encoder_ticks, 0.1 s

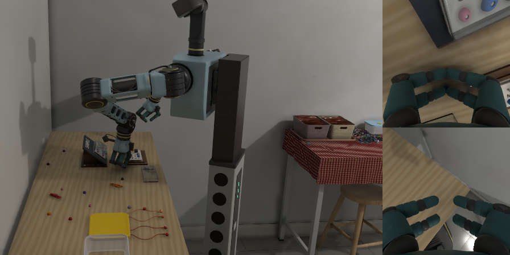R joints 54 89 -84 126 -136 58 -12, 412 -392 83, 39 -17 -91, -42 -91 0, 21, tips 19 -19 109, 19 18 109, -19 18 109, -19 -18 109. L joints 83 25 -123 115 -121 62 14, 342 70 3, 12 0 -99, 4 -100 0, 0, tips 19 7 109, 19 -6 109, -19 -8 110, -19 8 110. Torso joints 741. Base. Camera -456 1812 765, 26 -92 -29, -96 -29 6
2662,3065,1095,3479,503,2709,1911,21,19,-19,109,19,18,109,-19,18,109,-19,-18,109,2988,2337,646,3354,667,2753,2203,0,19,7,109,19,-6,109,-19,-8,110,-19,8,110,741,0,0,2048

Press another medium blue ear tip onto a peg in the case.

2662,3065,1095,3478,503,2709,1910,21,19,-19,109,19,19,109,-19,18,109,-19,-19,109,2989,2328,626,3397,553,2777,2263,0,19,6,108,19,-5,107,-19,-4,107,-19,4,107,741,0,0,2048
